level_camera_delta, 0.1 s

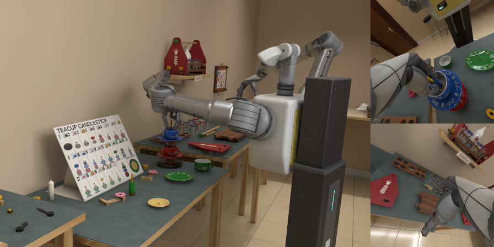R 365 239 2115, 0 100 0, -76 0 65, 104, tips 9 -10 133, 25 112 135, 7 113 135, -11 113 131. L -53 371 1853, 0 100 0, -99 0 11, 15, tips 16 -34 134, 25 -66 135, 6 -65 135, -11 -47 60. Base. Camera 570, 1 19 98, 100 -5 0

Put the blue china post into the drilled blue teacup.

R500500501 L502504501498528500485t503468487i497516494m501515493r500500500 B500500500
